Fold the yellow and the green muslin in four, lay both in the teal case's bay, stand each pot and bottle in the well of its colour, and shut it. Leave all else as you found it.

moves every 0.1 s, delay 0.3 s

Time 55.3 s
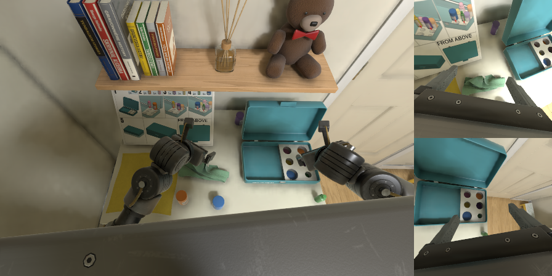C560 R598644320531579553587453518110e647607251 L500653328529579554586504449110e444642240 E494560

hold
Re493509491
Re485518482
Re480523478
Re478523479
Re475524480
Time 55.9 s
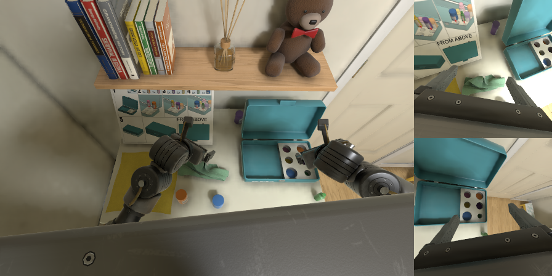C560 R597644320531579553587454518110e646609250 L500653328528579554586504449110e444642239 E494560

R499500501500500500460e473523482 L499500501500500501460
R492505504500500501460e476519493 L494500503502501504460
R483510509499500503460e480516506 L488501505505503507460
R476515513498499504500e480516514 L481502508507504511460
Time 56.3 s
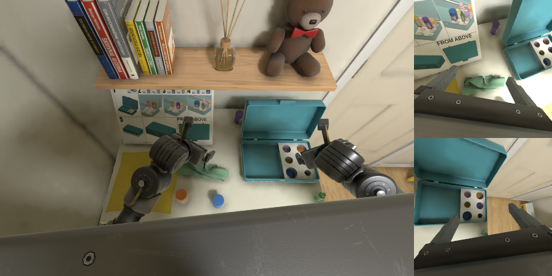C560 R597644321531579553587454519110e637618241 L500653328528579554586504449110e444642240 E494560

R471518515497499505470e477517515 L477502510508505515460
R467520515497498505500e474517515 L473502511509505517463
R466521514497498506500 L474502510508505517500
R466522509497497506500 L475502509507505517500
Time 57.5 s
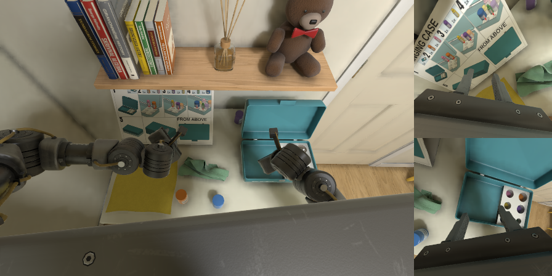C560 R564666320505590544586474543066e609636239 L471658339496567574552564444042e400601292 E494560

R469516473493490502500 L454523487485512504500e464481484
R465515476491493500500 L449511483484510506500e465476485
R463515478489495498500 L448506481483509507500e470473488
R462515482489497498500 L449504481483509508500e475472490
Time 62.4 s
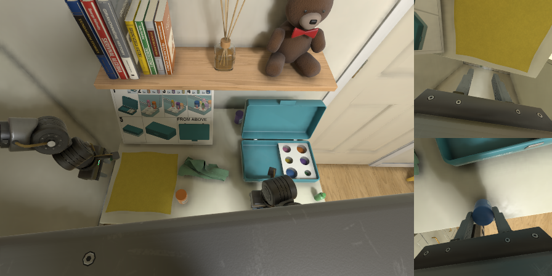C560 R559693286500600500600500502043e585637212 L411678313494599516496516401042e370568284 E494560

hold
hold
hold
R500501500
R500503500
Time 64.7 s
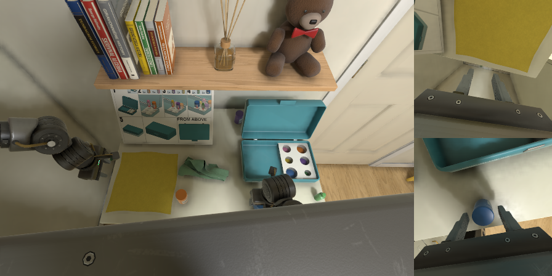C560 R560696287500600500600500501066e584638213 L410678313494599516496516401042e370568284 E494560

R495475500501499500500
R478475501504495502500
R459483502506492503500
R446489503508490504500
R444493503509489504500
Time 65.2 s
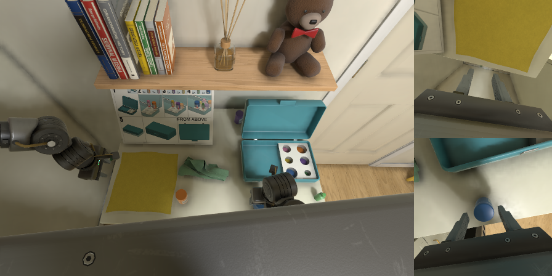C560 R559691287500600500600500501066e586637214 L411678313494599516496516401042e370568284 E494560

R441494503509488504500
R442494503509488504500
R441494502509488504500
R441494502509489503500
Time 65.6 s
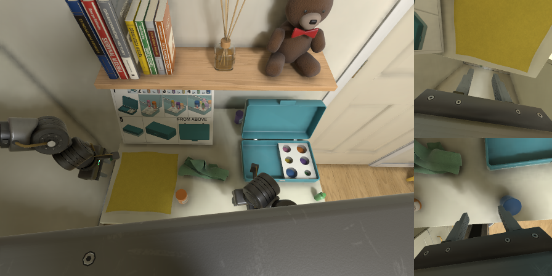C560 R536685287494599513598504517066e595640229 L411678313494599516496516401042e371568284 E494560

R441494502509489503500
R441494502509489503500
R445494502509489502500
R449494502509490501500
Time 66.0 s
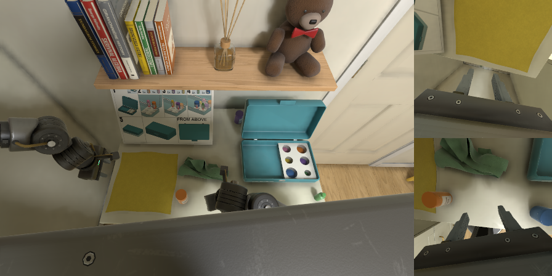C560 R512682288487596525594504534066e591640257 L410678313494599516496516401042e370568284 E494560

R460496501507492501500
R471497501504495501500
R485498500502497501500
hold
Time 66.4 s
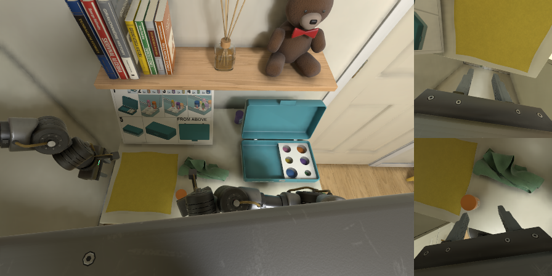C560 R492680288481592534589501546066e579638273 L411678313494599516496516401042e370568284 E494560

hold
hold
R500508501500500500496
R500516502
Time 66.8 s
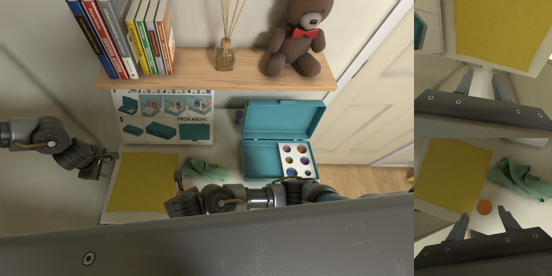C560 R484680288479590537586500551066e572636279 L411678313494599516496516401042e371568284 E494560

R499521505
R497521508
R496519508
R496516506
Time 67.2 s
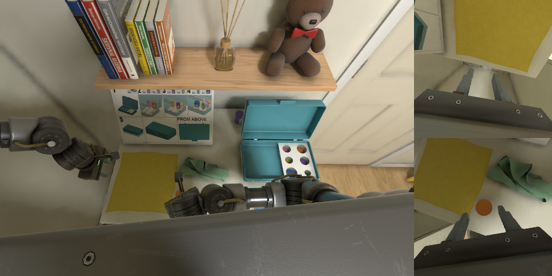C560 R484684289479590537586500551062e572635282 L411678313494599516496516401042e371568284 E494560

R498510503
hold
hold
hold
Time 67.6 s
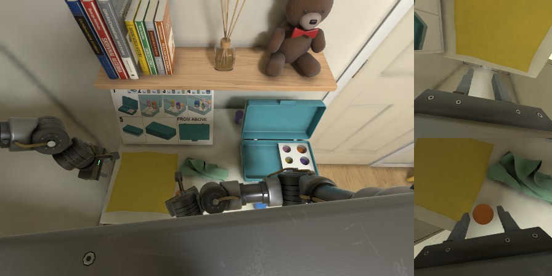C560 R483691292479590537586500551062e570634284 L410678313494599516496516401042e370568284 E494560

R500499500500500500473
hold
hold
hold
hold
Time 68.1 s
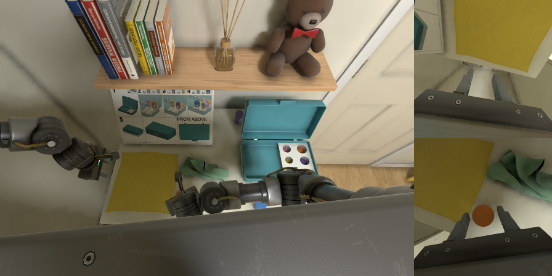C560 R482692292479590537586500551056e570634285 L410678313494599516496516401042e370568284 E494560

hold
R500500500500500500492
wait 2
R500487500
R501473500
R504460499500501500500
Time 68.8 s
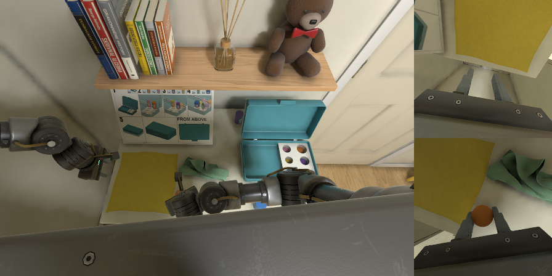C560 R482692292479591537586500551041e570634285 L411678313494599516496516401042e370568284 E494560

R510456499500503500500
R529468501499507500500
R547485502498512499500e533506478
R556496503498514499500
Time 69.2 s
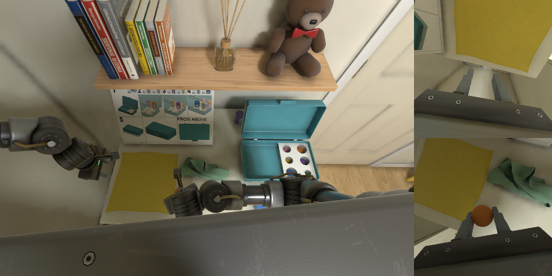C560 R483679292479591536587500550041e572637276 L411678313494599516496516401042e370568284 E494560

R558499503498515499500
R559501502498515499500
R558501502499515499500
R556500502499514499500
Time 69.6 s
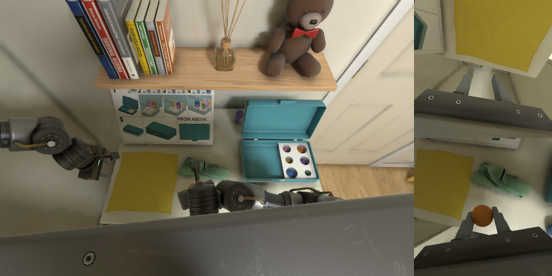C560 R499673293484592537593501538041e583639270 L411678313494599516496516401042e371568284 E494560

R556500502499514499500
R557500501499514499500
R558500502500515499500
R558500502501515499500
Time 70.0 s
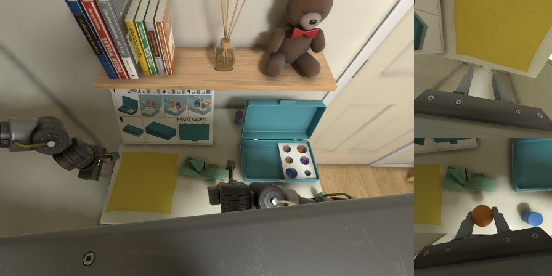C560 R524673294493593537599501517041e603635265 L411678313494599516496516401042e370568284 E494560

R557500503501514499500
R556500502501514499500
R557500502501515499500
R557500502501515499500
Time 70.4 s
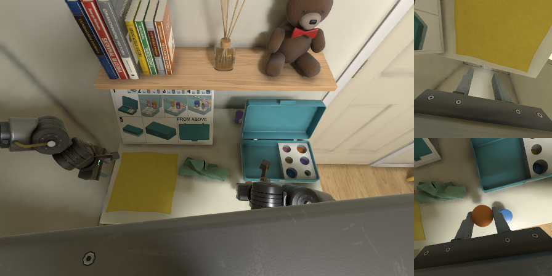C560 R548673296502593537600500496041e623627260 L410678313494599516496516401042e370568284 E494560

R557503502501514500500
R555509502502514499500
R553517502503513499500
R546526503503511499500
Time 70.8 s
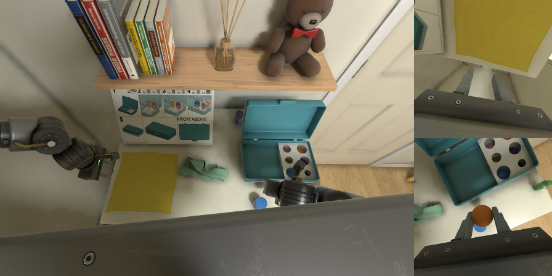C560 R574673297511592537596499472041e643611251 L410678313494599516496516401042e370568284 E494560

R538531502502509499500e508489494
R527527501501507499500e502498493
R517518500501505500500
R509509500
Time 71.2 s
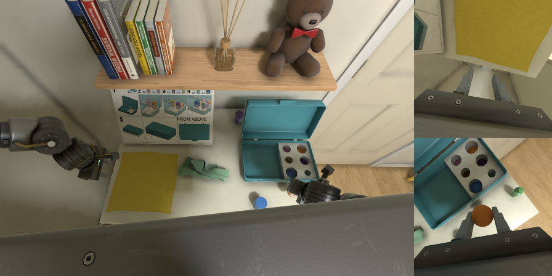C560 R595682298519591537590500456041e651602249 L410678313494599516496516401042e370568284 E494560

hold
R500500500
hold
hold
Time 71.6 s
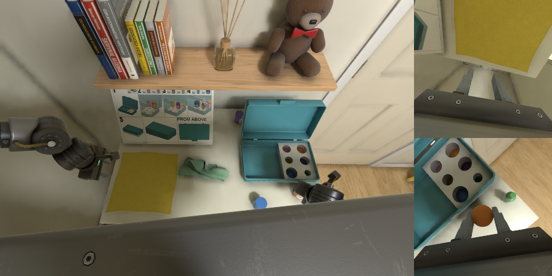C560 R602689299521590537587500451041e651602248 L410678313494599516496516401042e370568284 E494560

hold
R500502499
R500505500
R500506500
R499506500
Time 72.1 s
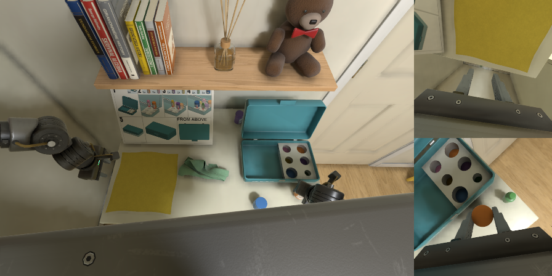C560 R602689299521591537587500451041e651602248 L410678313494599516496516401042e370568284 E494560

R500506500
R500505500
R500500500
hold
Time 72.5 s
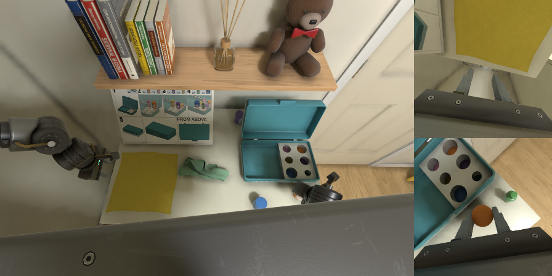C560 R602691299521591537587500451041e650603247 L410678313494599516496516401042e370568284 E494560

hold
hold
hold
hold
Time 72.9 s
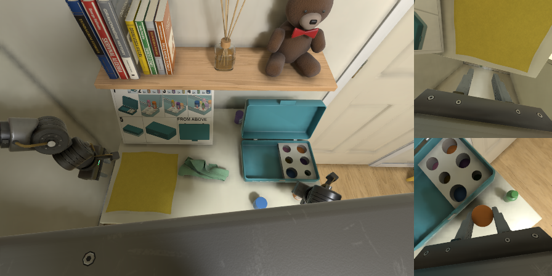C560 R602692299521591537587500451041e650604247 L410678313494599516496516401042e370568284 E494560

R500500500500500500521
hold
hold
hold
hold
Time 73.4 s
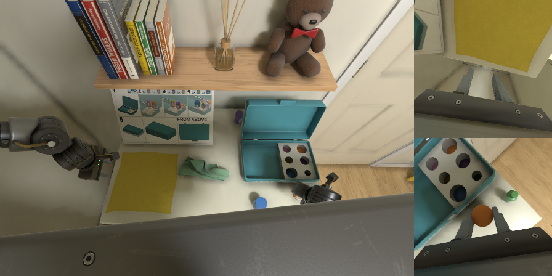C560 R602692299521591537587500451046e650604247 L411678313494599516496516401042e370568284 E494560

hold
R497488495 L501500500498500499500
R492477491500499500500 L501500499496500499500
R481477491500495501500 L501500499496500499500
R469483494500490503500e485520502 L501500499496500498500
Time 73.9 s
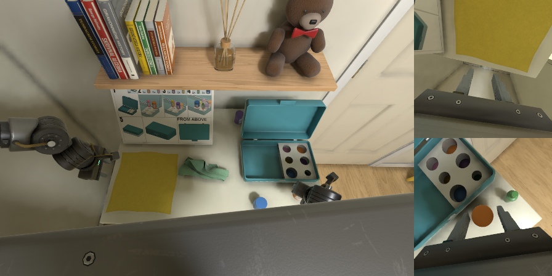C560 R602691299521591537587500451062e650604247 L411678313494599516496516401042e370568284 E494560

R461491496501486504500e476531497 L501500500495500498500
R456497497501483504500e475530496 L501499499494500498500
R453500500502482504500e478524498 L502499499495500498500
R451501501503481504500e480520499 L502500499496500498500
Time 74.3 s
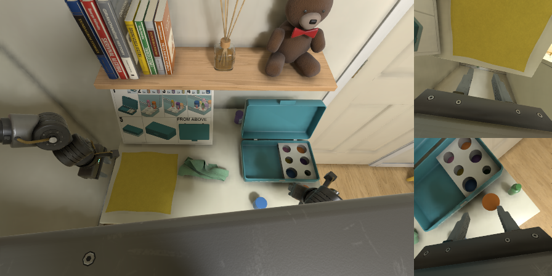C560 R592683295514591538591503459062e649605248 L411678312496599510496510401042e371568285 E494560

R450500501504481505500e481518500 L502500499496500499500
R450500499505481505500e482517501 L501500499496500499500
R450500499506482504500e482517501
R450499500506482504500
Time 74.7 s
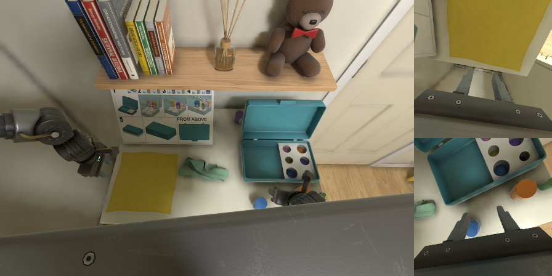C560 R569683294495590543599511489062e637618247 L412678312499600502496502400042e373567287 E494560

R451498502507482504500
R453498505507482504500
R456497514506482503500 L501500500
R458495523506481503500
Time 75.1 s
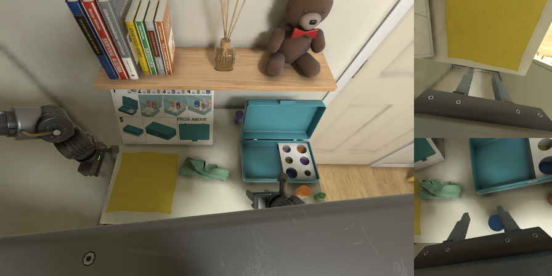C560 R549682294478585548597516516062e629624248 L412678312500600500496500400042e373567288 E494560

R460494530505482503500
R462493535505482502500e494491555
R463492536506481502500e490490554
R465493536507481502500e487490548
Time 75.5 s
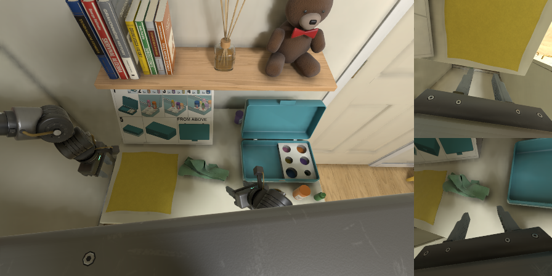C560 R530681302462579548589517542062e625626262 L412678312500600500496500400042e373567288 E494560

R464493532506482501500
R463494526506482499500
R463496515505483496500
R463499504504484492500
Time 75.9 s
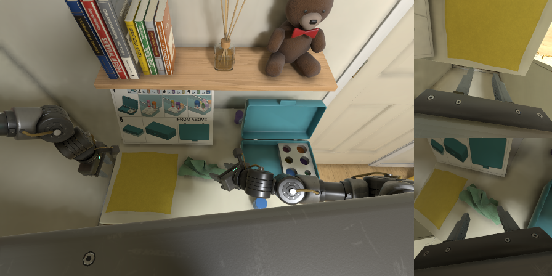C560 R516678315449574544576514564062e621623277 L412678312500600500496500400042e373567288 E494560

R464500495503484490500
R465501491502484489500e458498529
R465501490501484489500
R465501490501484489500
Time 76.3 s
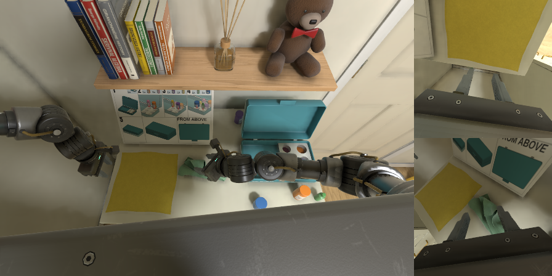C560 R500677320445576536559504581062e608622291 L412678312500600500496500400042e373567288 E494560

R465502489501483490500
R466502489501483490500
R467501489500483491500
R468500490500484492500
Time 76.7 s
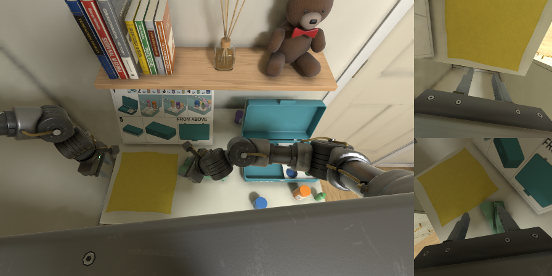C560 R484678315451584524535493594062e584621303 L412678312500600500496500400042e373567288 E494560

R474500492500487494500
R481500494500490495500e471490507
R490501496e483493505
R497500498500498499500
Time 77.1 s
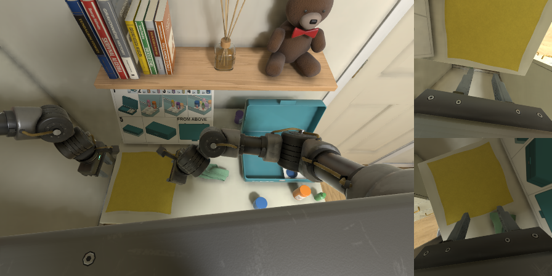C560 R471678311456589515512489599062e566618307 L412678312500600500496500400042e373567288 E494560

hold
hold
R500510500498500498480 L501511499
R501522500496499495500 L501523499
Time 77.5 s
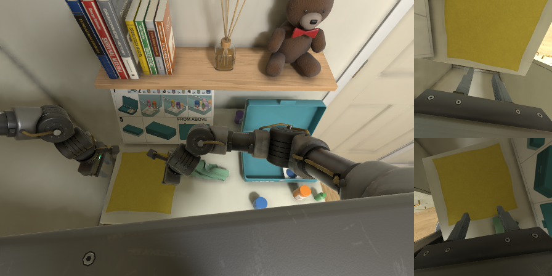C560 R468678309458590513506489599062e561616308 L412678312500600500496500400042e373567288 E494560

R501534500495499492500 L502534498500499500500
R502540500494499490500 L502540498
R502541499494499491500 L502542498e515527503
R502536499495499493500 L502537498
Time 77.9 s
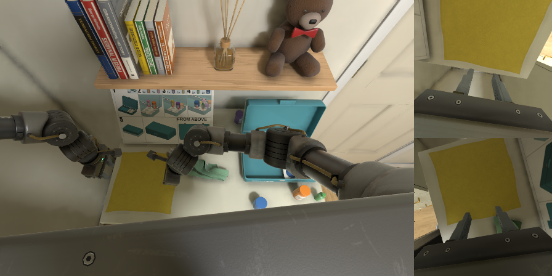C560 R468684310462592509505493600048e559617308 L412685312500600500496500400042e374570288 E494560

R501525499 L502525499
R501515500 L501515499
R501508500 L500508500
R501507500500500499500 L500506500
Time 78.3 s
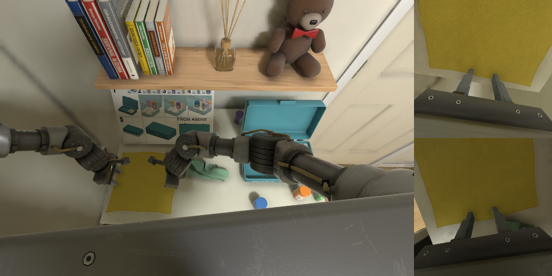C560 R469701309474596501503500600042e549617304 L413701311500600500497500400042e380582289 E494560

L500504500
hold
R500504500500500500500
hold
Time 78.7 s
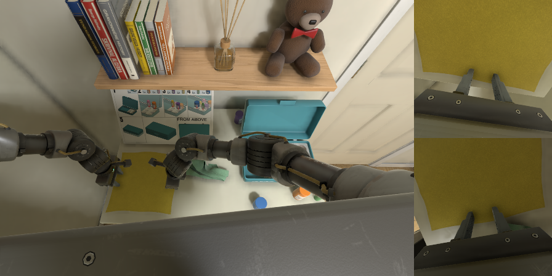C560 R468704310474597501503500600042e546618303 L413704311500600500497500400042e382585290 E494560

hold
R500504500500500500490 L500503500500499499490
R500504500500500500490 L500503500500499499490
R500504499500500500490 L500503500500500500490
L500503500499500500490
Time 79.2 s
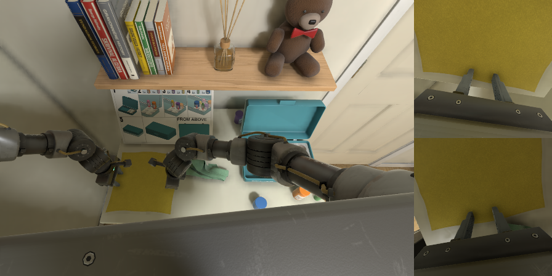C560 R468704310474597501503500600042e546618303 L413704311500600500497500400042e382585290 E494560

L500503500499500500490
L499503500500500500490
R501504500500500500490 L499503499500500500490
R501504501500500499490 L499503499500500499492
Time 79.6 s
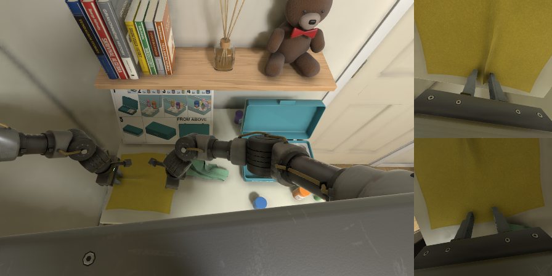C560 R468704309474596501503500600037e546618303 L413704311500600500497500400023e382585290 E494560

R501504501500500499490 L499503499500500499494
R501504501500500500490
R501504500500500500490 L499503500499500500495
R501504500500500500491
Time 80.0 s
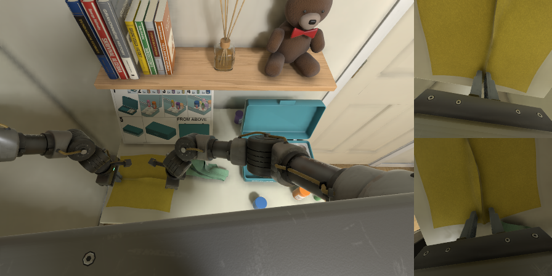C560 R468704310474597501503500600022e546618303 L413704311501600501497501400005e381585289 E494560

R501504500500500499493
hold
L499503500500500500500
hold
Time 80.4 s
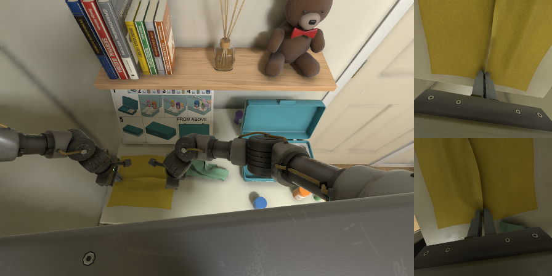C560 R468704309474596501502500600003e546618303 L413704311500600500497500400003e382585290 E494560

hold
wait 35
R501490502497500500500 L499490501497500500500
R501476502494500500500 L499475501494500500500
R500462502492499501495 L500461502492500501500
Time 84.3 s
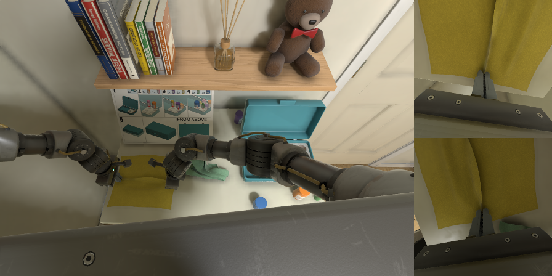C560 R468704309474597501502499600003e546618303 L413704311500600500497500400003e382585290 E494560

R501456501491499501500e499482518 L501455501490500501500e499469514
R501453501490499500500e497478520 L501452501489500501500e502467515
R503452501490498500500e498472525 L503452501489500501500e503468514
R511456500490498500500e509469529 L512456500490500500500e507474514
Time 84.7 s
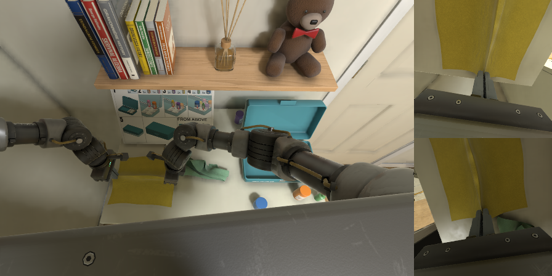C560 R469693309473596493502508600003e548615305 L414693311500600492497492400002e381579291 E494560

R522463499492499500500e522469530 L522463498491500500500
R535476496494499500500e535475526 L534476496494500501500
R545487493e544478522 L545487494
R549496492e548481517 L549495492
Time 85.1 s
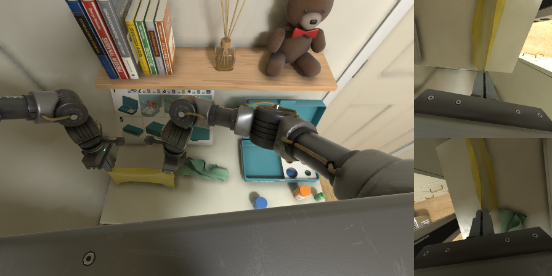C560 R474672310474594479500522598002e552601319 L418672311500597477497477403002e383564298 E494560

R549499492e548488510 L548499492
R547501492499500500500e548497502 L547501493
R547500492e548500497 L547501493
R546500492e546500495 L546500493
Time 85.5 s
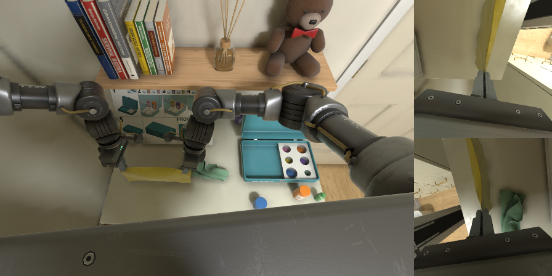C560 R492669307474593476499524597002e569594326 L437669309499597474498474403002e393566306 E494560

R545500493e544499493 L545500493
R536501494e535499493 L536500494
R525500496 L525500496
R513500498 L512500498
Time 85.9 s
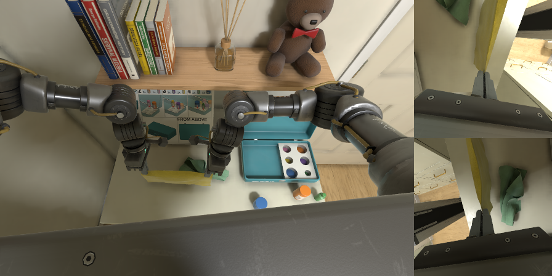C560 R512669305473593476499525597002e590594325 L456669306499597474497474403002e407569312 E494560

hold
hold
hold
hold
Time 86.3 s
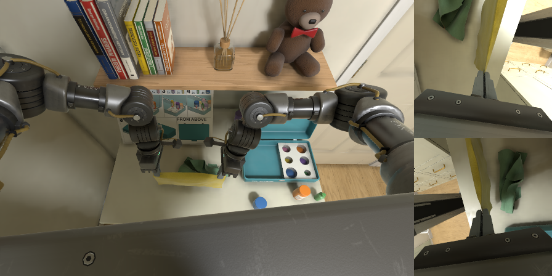C560 R519669304473593476499525597002e596593323 L463669305499597474497474403002e412570314 E494560

hold
hold
R499502499 L500502499
R499510495503501500500 L499510496503500500500
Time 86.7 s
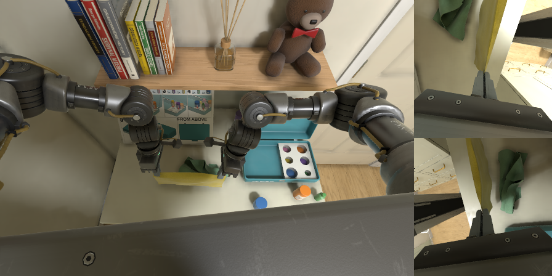C560 R519669304474593476499525597002e596593323 L463669305499597474497474403002e412570314 E494560

R500519491506501500500 L499519492507500499500
R500523488509501499500 L500524488509500499500
R500524486510501499500 L500524486510500499500
R499524486510501500500 L499524485510500500500
